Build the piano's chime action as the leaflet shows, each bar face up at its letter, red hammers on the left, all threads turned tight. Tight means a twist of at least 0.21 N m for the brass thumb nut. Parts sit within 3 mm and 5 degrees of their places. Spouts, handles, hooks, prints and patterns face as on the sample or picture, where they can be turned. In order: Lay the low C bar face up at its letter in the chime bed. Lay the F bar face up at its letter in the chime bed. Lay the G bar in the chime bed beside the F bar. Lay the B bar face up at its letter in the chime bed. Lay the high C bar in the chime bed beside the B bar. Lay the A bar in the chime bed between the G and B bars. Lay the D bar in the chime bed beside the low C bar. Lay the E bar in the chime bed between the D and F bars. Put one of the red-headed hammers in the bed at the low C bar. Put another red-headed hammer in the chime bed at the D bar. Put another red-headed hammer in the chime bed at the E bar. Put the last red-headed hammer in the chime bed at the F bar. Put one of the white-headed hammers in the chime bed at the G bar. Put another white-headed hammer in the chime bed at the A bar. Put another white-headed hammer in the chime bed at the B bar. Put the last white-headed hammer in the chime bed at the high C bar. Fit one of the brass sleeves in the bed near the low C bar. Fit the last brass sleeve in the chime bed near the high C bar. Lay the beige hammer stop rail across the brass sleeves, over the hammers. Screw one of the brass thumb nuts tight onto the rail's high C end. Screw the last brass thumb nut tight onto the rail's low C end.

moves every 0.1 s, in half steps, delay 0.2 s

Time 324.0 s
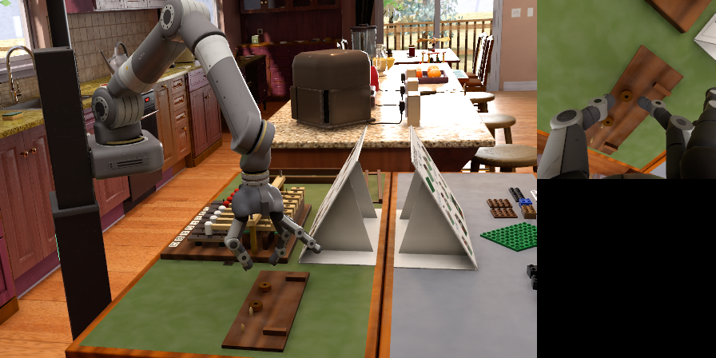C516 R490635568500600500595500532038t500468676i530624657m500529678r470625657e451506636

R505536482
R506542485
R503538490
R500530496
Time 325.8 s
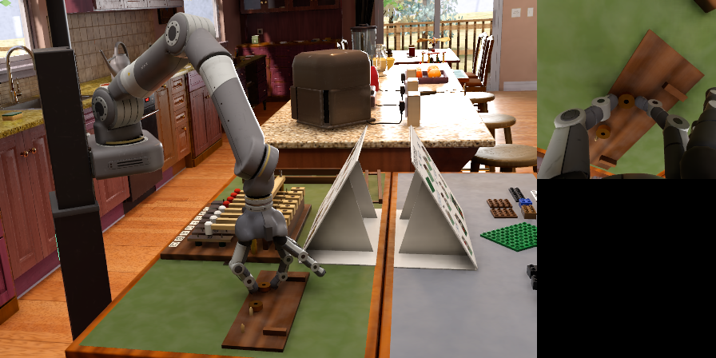C516 R491648564500600500595500532027t500473676i530624657m500524678r470624657e454515630

R500494500i500492506m500493498r500492506
R502486501i500492506r500492506
R500474500i500492506r500492506
R499468502i500492505r500492505
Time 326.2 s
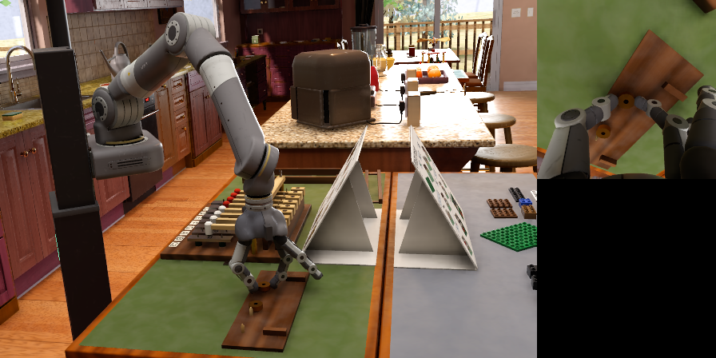C516 R491647564500600500595500532026t500474676i530616664m500523678r470616664e454515630

R500470500
R500480500
R500490500i500495503r500495503
hold
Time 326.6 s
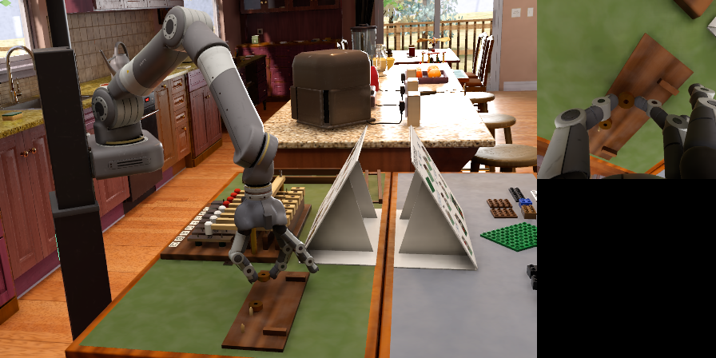C516 R491641564500600500595500532026t500474676i530606670m500523678r470607670e452511632

Ri500495502r500495503
hold
R500498500
R499486502500496500500
R498472508500492500500
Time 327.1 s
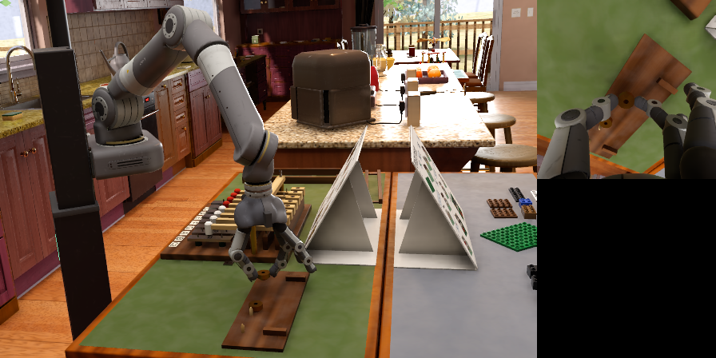C516 R491640564500600500595500532026t500474676i530600673m500523678r470601673e452511632

R496454523500484500500
R494444536500472500500
R493446544502466501500
R492454546502464501500
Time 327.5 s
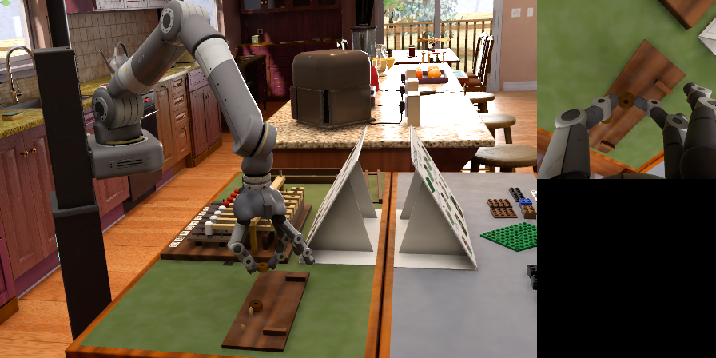C516 R491633568500600500591500541026t500474676i530600673m500523678r470601674e448503636

R492460546502462501500
R494464547502462501500
R494466547502462501500
R494468547502462501500
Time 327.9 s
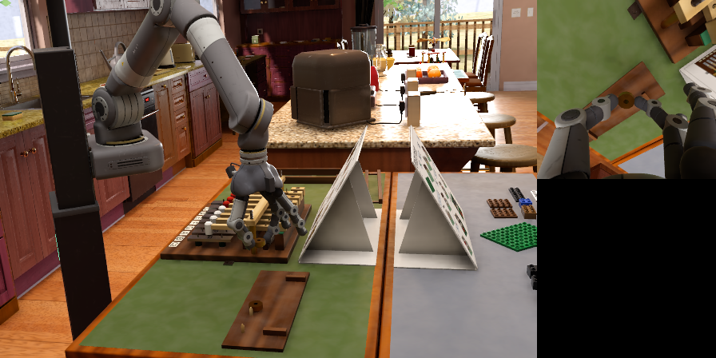C516 R489624576500600500578500562026t500474676i530600673m500523678r470601674e444495641

R492472546502464501500
R492474546502464501500
R492476546502464501500
R492478546502462501500
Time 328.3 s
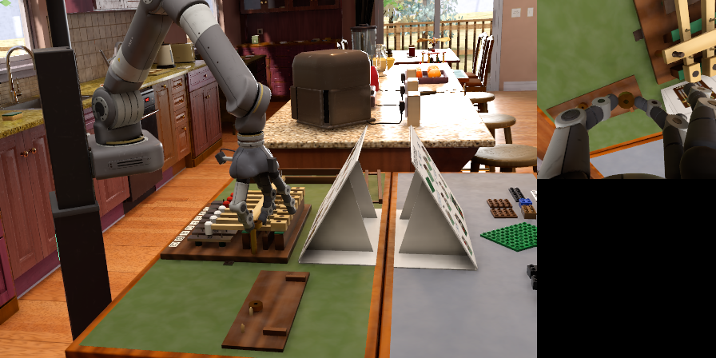C516 R488617587500600501557500582026t500474676i530600673m500523678r470601674e438488646

R492480546503462499500
R495482545501464498500
R493484544500464500500
R494488547502462501500
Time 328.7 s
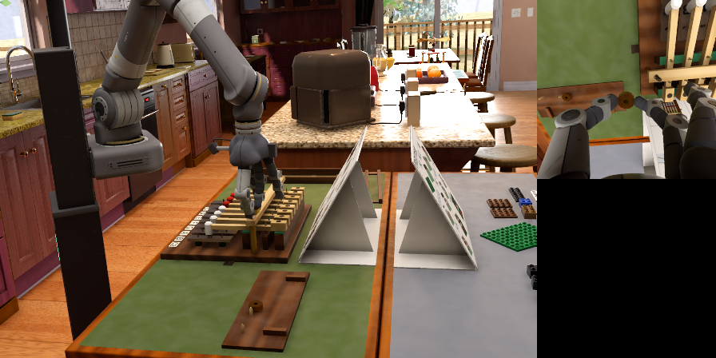C516 R486612597500600501531499595026t500474676i530600673m500523678r470601674e432482651

R492494546502464501500
R492500543503466499500
R495512538503470499500
R496520528500478500500
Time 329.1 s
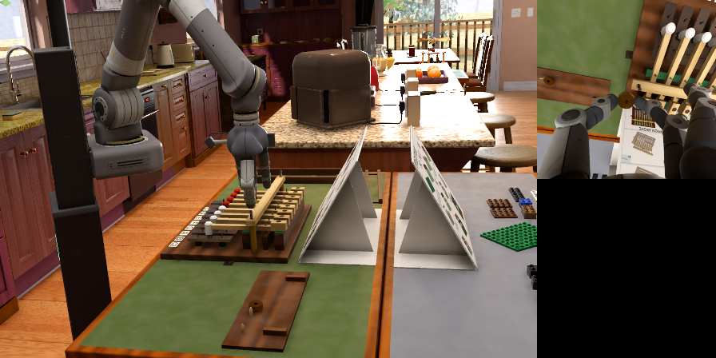C516 R485610608500600501500499600026t500474676i530600673m500523678r470601674e426477656

R498520515500488500500
R500512504
R499506502
R500502500
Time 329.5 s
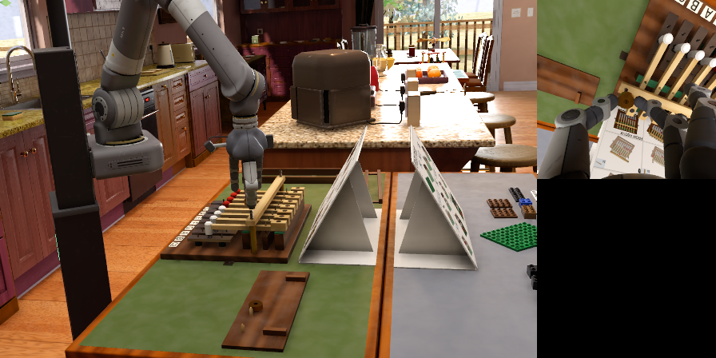C516 R484613613500600502486498599026t500474676i530600673m500523678r470601674e426477657

hold
hold
hold
R499502502498500499500
R499506502497500498500
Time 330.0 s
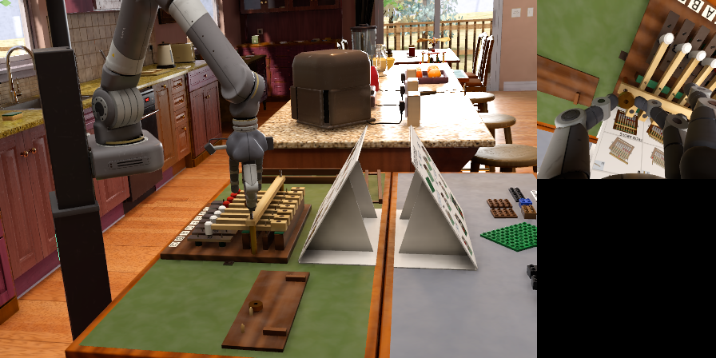C516 R484614613500600502486498599026t500474676i530600673m500523678r470601674e427478656

R499506502497500498500
R500506500
R500506500
R500508500
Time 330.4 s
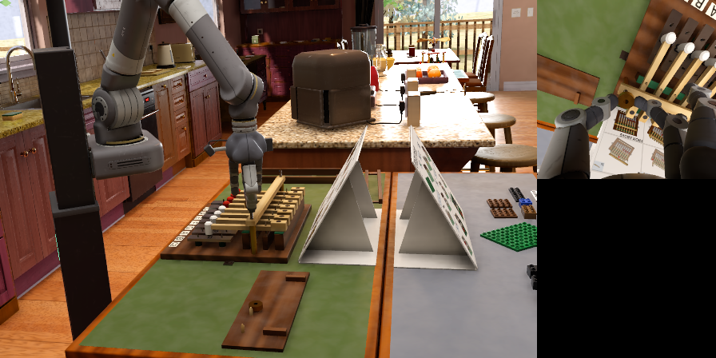C516 R484616614501600500486500599026t500474676i530600673m500523678r470601674e427478657

R500506500
R500506500
hold
R500502500
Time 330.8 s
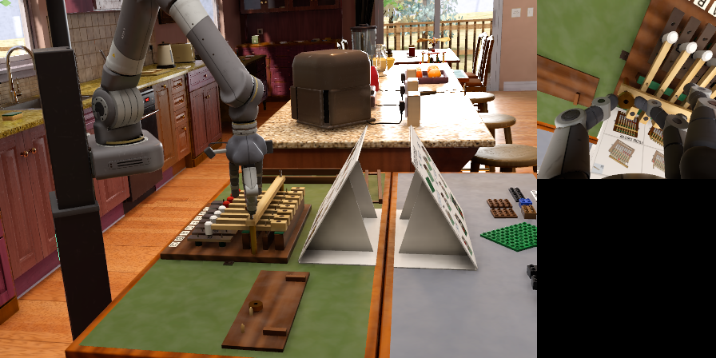C516 R484617614501600500486500599026t500474676i530600673m500523678r470601674e427478656

hold
hold
hold
R500504500t500508497i500499501m500490497r500499500
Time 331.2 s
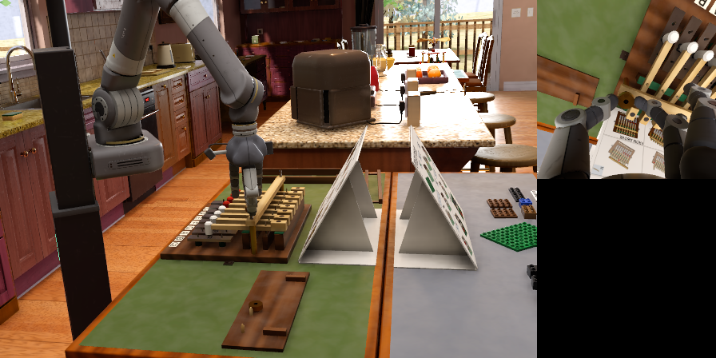C516 R484617614501600500486500599026t500474676i530600673m500523678r470601674e428478656

R500510500t500509497i500497502m500488496r500498501
R501512498i500496502r500497501
R499512497501500503500i500496502m500487496r500496502
R498508499
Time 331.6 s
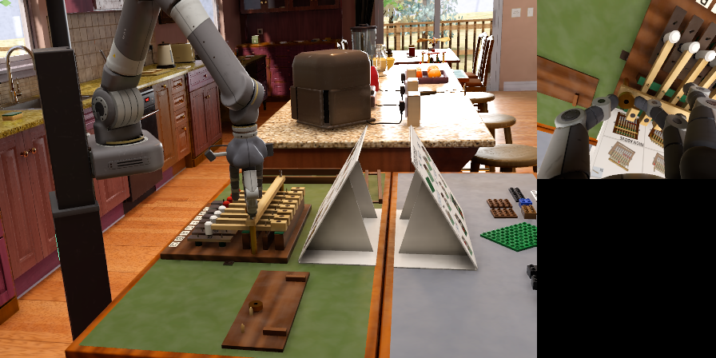C516 R484619614501600500486500599025t500474675i530599674m500523678r470600674e428479655

R500504500500502500500
R500502500500510500500
R500500500500526500500
R500500500500558500500i500499501r500499500
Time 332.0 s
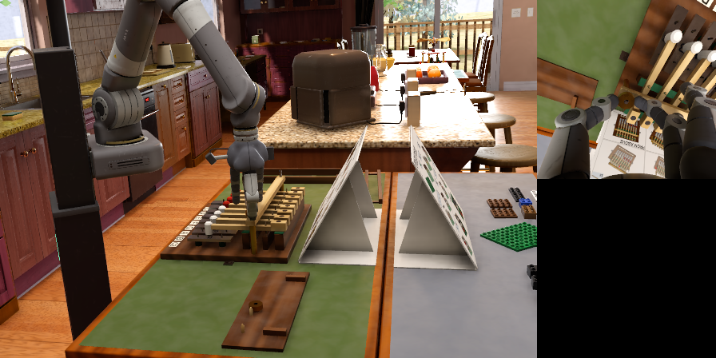C516 R484621613500600500487500599025t500475675i530596676m500523678r470596676e430480654

R498498499500590500500
R498500499500604500500e523500529
R498500499499606502500
R499498502499604502500
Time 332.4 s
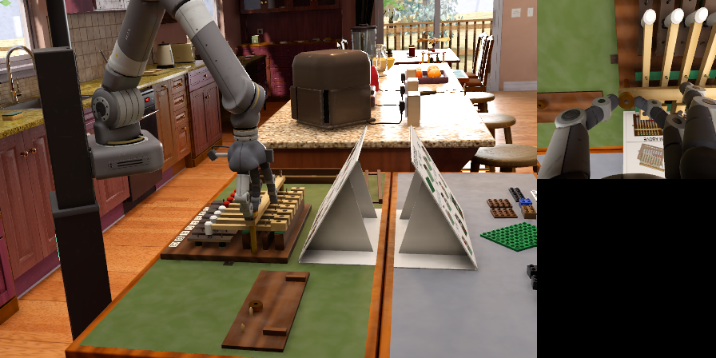C516 R484621613500600501547499588025t500475675i530595676m500523678r470595676e433480658

R497498501500604500500
R497500501500604500500
R499500502500604500500
R499498502499604502500
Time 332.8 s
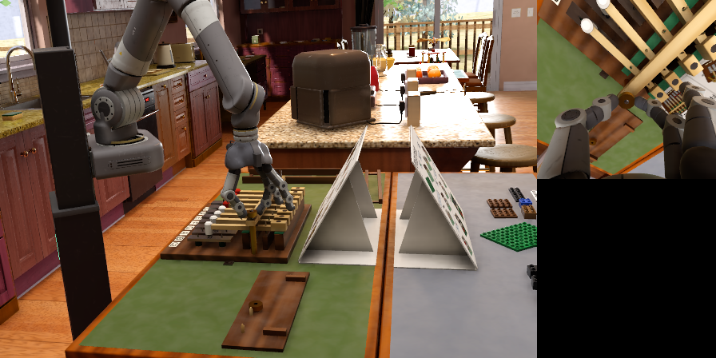C516 R484621613500600500593500537025t500475675i530595677m500523678r470595676e437480663

R499498502499606502500
R501500503500604500500
R499498502500604500500
R499498502500604500500
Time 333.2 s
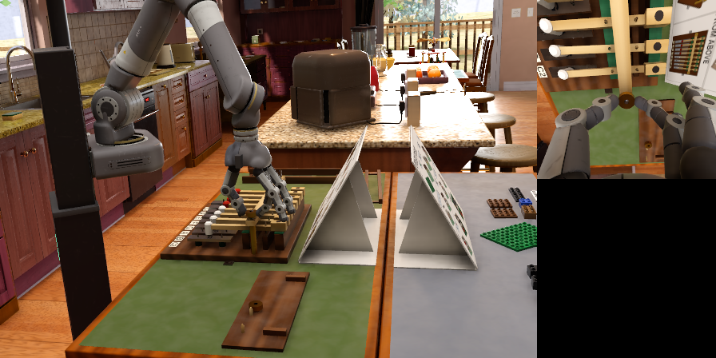C516 R484621613500600500591500459025t500475675i530595677m500523678r470595676e441482668

R501500503500604500500
R501498503500604500500e531518538
R500498500500604500500
R502500501500604500500
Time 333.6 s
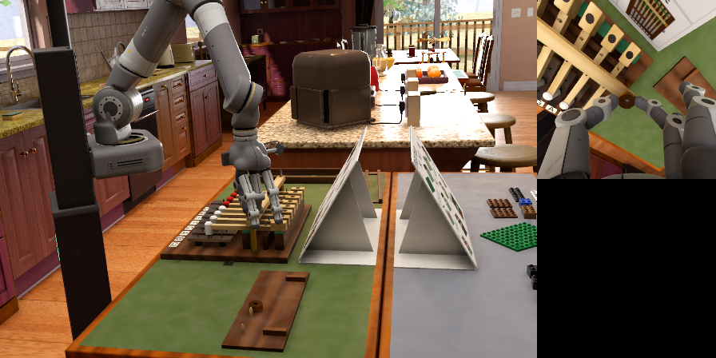C516 R484621613500600500534500406025t500475675i530595677m500523678r470595676e446484675

R502500501500604500500
R500498500500604500500
R500498500500604500500
R500500500500606500500
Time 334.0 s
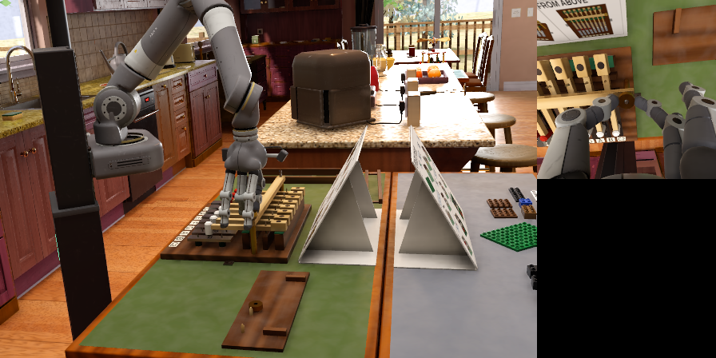C516 R484621613500600500456500410025t500475675i530595677m500523678r470595676e453489683

R500498500500606500500
R500498500500604500500
R500500500500604500500
R498498499500604500500
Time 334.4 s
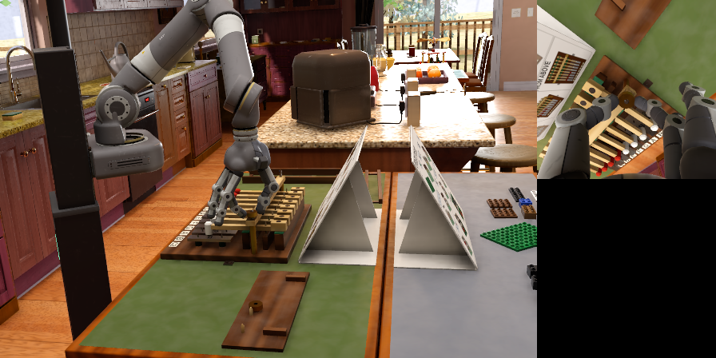C516 R484621613500600500402500479025t500475675i530595677m500523678r470595676e463499695

R498498499500604500500
R498500499500604500500
R498498499500596500500
R500498500500560500500
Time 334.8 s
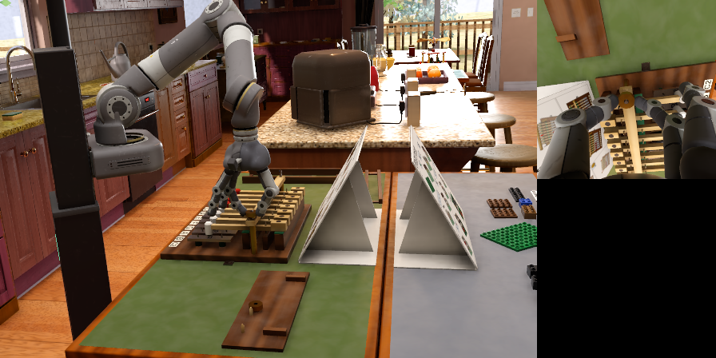C516 R484621613500600500412500547025t500475675i530595677m500523678r470595676e469508701

Re509518505
hold
hold
R498498499500496500500t500506498m500490497
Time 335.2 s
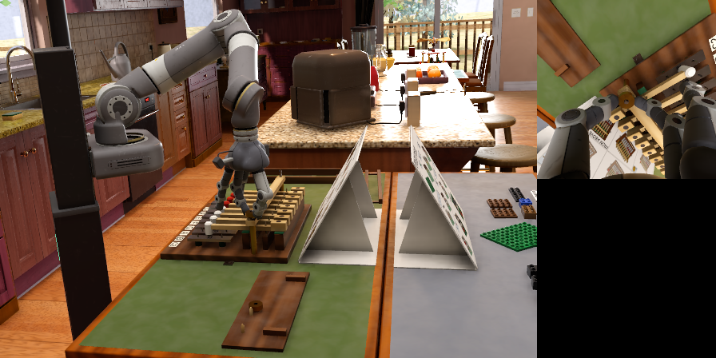C516 R484621613500600500435500576025t500475675i530595677m500523678r470595676e473516705

R498498499500490500500t500502499m500497499
R498498499500474500500t500499500m500501500
R500498500500454500500t500498500m500502500
R500496500500426500500t500497500m500503500
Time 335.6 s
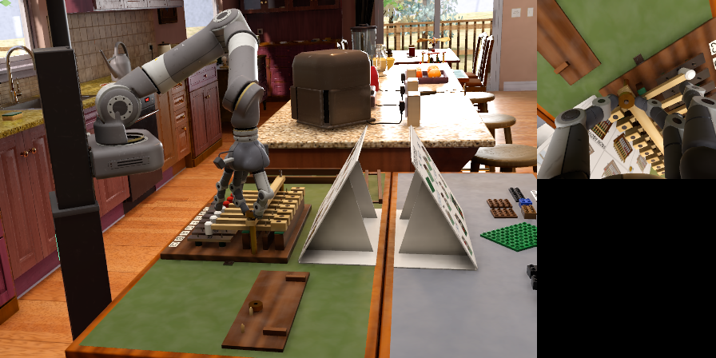C516 R484621613500600500430500572026t500474675i530595677m500524678r470595676e473516705

R500498500500404500500
R500498500500396500500i500504498m500502500r500504498
R499498502500394500500i500516491r500515492
R501500503500394500500i500517490r500520488
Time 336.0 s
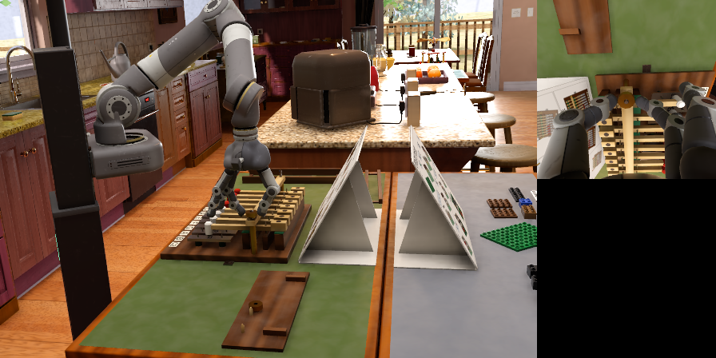C516 R484620613500600500402500519032t500471676i530595677m500526678r470595676e468507700

R500500500500396500500i500516490r500519488
R500498500500396500500i500515489r500515489
R500498500500396500500i500512491
R500500500500396500500i500508493r500506495
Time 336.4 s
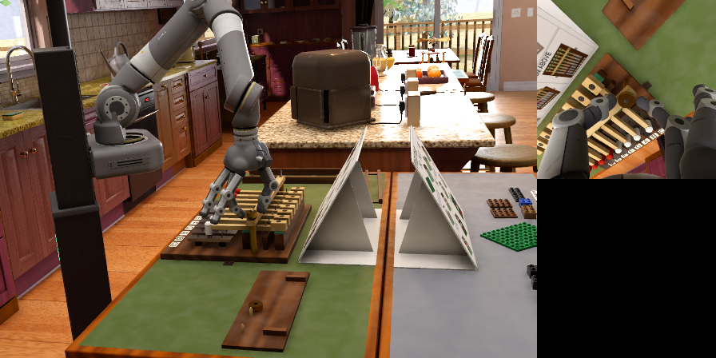C516 R484620613500600500425500434033t500471676i530616664m500527678r470618662e458493689

R500500500500394500500
R498498499500394500500i500501499
R498498499500396500500i500503497r500501499
R500500500500396500500i500503497
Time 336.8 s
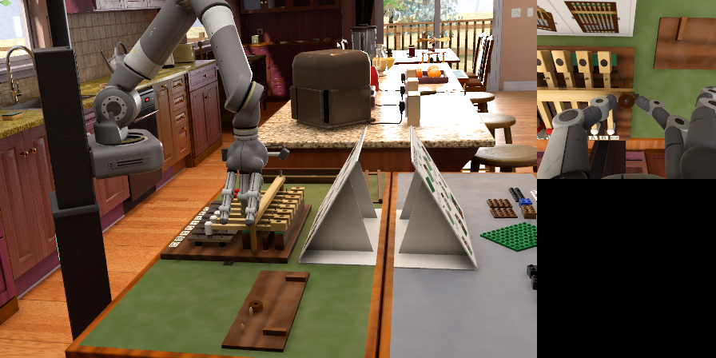C516 R484620613500600500486500401033t500471676i530620661m500527678r470624658e452488682

R500500500502396501500i500505496
R500500500502396501500i500503497
R500500500500396500500
R499500502500396500500i500505496
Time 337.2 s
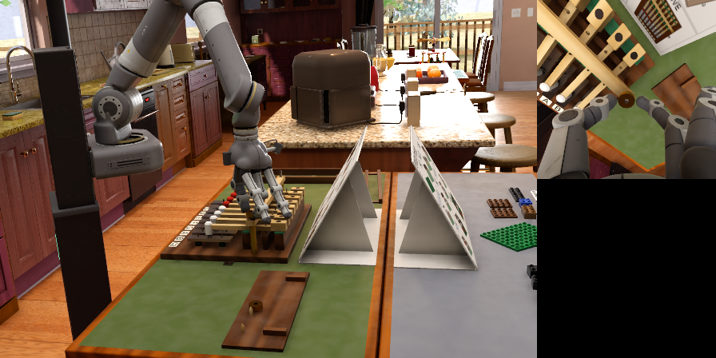C516 R484620613500600500562500421033t500471676i530621661m500527678r470624657e445484674

R497500501500396500500i500503497
R500498500501396498500
R500498500500396500500i500505496
R500500500500396500500i500505496
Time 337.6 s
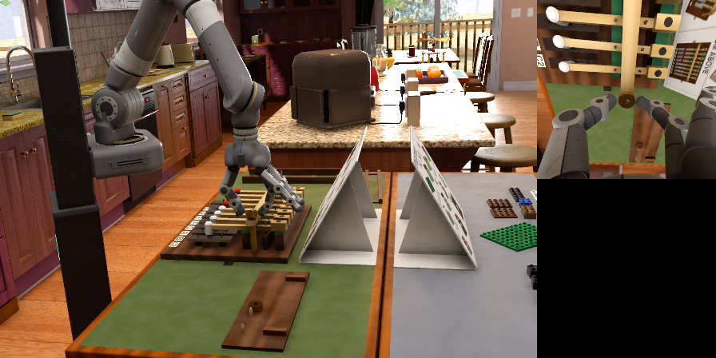C516 R484620613500600500600500500033t500471676i530620662m500527678r470624657e438481666

R500500500502394501500
R498500499500394500500i500503497e486498480
R500500500500396500500
R502500501500396500500
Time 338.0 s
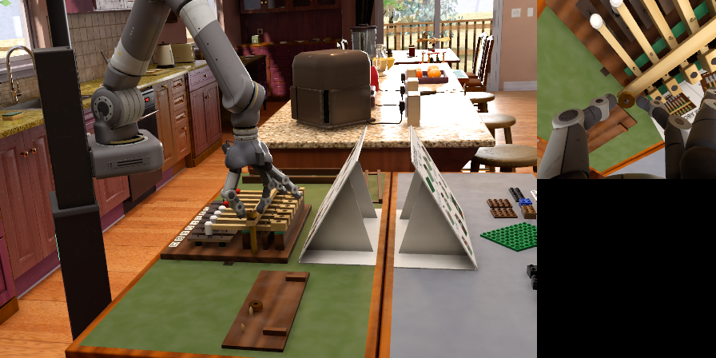C516 R484620613500600500576500565033t500471676i530624658m500527678r470624657e435480661

R501502498500396500500
R498502499500396500500
R500502500500402500500
R500500500500440500500
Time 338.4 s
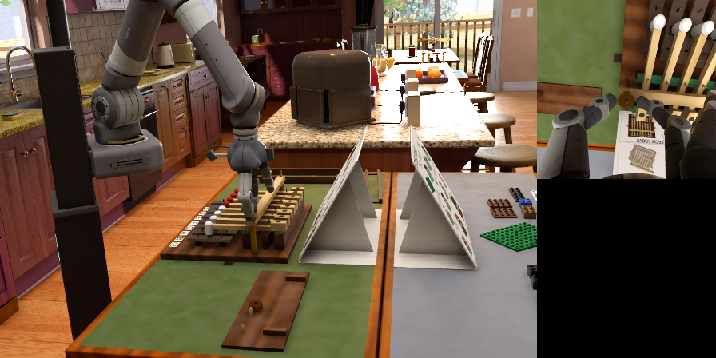C516 R484620613500600500505500600033t500471676i530625657m500527678r470624657e432479657

R500500500500480500500
hold
hold
Rt500504500m500495499
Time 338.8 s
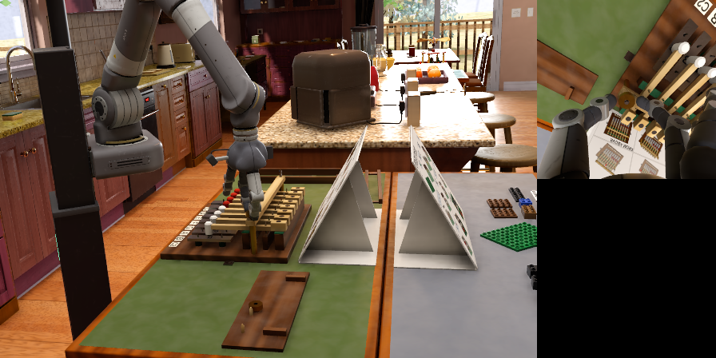C516 R484621613500600500468500595033t500471676i530625657m500527678r470624657e429480654

Rm500494499
R500500500500502500500t500504500m500495500
R500500500500506500500t500504500m500501500
R500500500500514500500t500502499i500499501m500495498r500499501
R500500500500528500500t500507498i500494505m500487496r500495504
